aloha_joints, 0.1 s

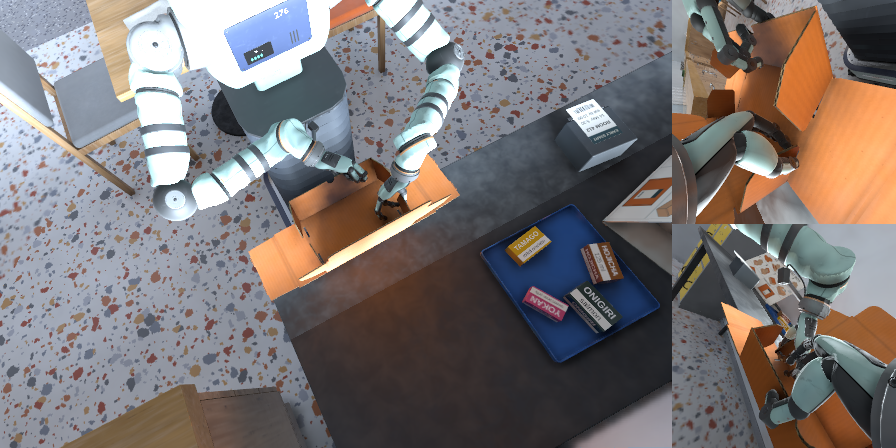R joints 63 37 -87 126 18 -81 105, 385 37 832, 30 22 -93, 74 56 37, 29, tips 16 11 90, 13 68 91, 5 37 63. L joints 44 35 -38 101 83 -92 -27, 494 106 804, 35 21 -91, 13 96 27, 20, tips 12 -29 104, 18 -41 98, 2 -84 106. Torso joints 223. Base. Camera 829 -126 1682, -39 7 -92, 45 88 -12
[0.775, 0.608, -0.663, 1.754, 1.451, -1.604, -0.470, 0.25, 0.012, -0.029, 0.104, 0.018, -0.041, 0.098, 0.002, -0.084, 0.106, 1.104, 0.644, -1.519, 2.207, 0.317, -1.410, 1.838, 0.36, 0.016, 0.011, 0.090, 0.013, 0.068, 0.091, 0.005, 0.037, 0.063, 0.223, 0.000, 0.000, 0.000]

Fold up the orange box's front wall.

[0.777, 0.604, -0.678, 1.744, 1.440, -1.613, -0.474, 0.06, 0.011, -0.046, 0.098, 0.017, -0.032, 0.093, 0.006, -0.086, 0.107, 1.176, 0.665, -1.504, 2.171, 0.383, -1.347, 1.817, 0.27, 0.011, 0.016, 0.086, 0.013, 0.068, 0.091, 0.005, 0.037, 0.063, 0.221, 0.000, 0.000, 0.000]
